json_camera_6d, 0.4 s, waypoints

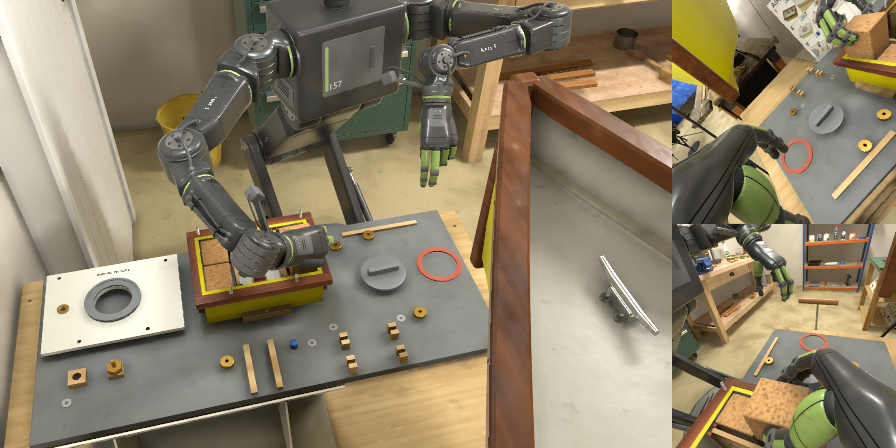R -68 35 1291, -17 10 98, 97 -18 18, 48, tips 15 14 124, 24 76 125, 6 76 125, -10 43 56, -22 42 51. L 194 -122 1419, -1 72 69, 0 -69 72, 78, tips 15 0 125, 24 -93 126, 7 -93 125, -10 -40 66, -21 -39 60. Base. Camera 1095, 1 -71 -70
{"right": {"position": [-0.068, 0.035, 1.291], "rotation": [-0.195, -0.979, 0.067, 0.966, -0.180, 0.184], "gripper": 0.048, "thumb": [0.015, 0.014, 0.124], "index": [0.024, 0.076, 0.125], "middle": [0.006, 0.076, 0.125], "ring": [-0.010, 0.043, 0.056], "little": [-0.022, 0.042, 0.051]}, "left": {"position": [0.194, -0.122, 1.419], "rotation": [-1.000, -0.003, -0.006, -0.003, -0.694, 0.720], "gripper": 0.078, "thumb": [0.015, 0.000, 0.125], "index": [0.024, -0.093, 0.126], "middle": [0.007, -0.093, 0.125], "ring": [-0.010, -0.040, 0.066], "little": [-0.021, -0.039, 0.060]}, "base": [0.000, 0.000, 0.000]}

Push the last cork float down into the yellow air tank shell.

{"right": {"position": [-0.068, 0.038, 1.295], "rotation": [-0.195, -0.978, 0.067, 0.966, -0.180, 0.185], "gripper": 0.033, "thumb": [0.016, 0.033, 0.122], "index": [0.023, 0.067, 0.124], "middle": [0.006, 0.066, 0.123], "ring": [-0.010, 0.043, 0.056], "little": [-0.022, 0.042, 0.051]}, "left": {"position": [0.194, -0.123, 1.419], "rotation": [-1.000, -0.003, -0.007, -0.003, -0.694, 0.720], "gripper": 0.078, "thumb": [0.015, 0.000, 0.125], "index": [0.024, -0.093, 0.126], "middle": [0.007, -0.093, 0.125], "ring": [-0.010, -0.040, 0.066], "little": [-0.021, -0.039, 0.059]}, "base": [0.000, 0.000, 0.000]}
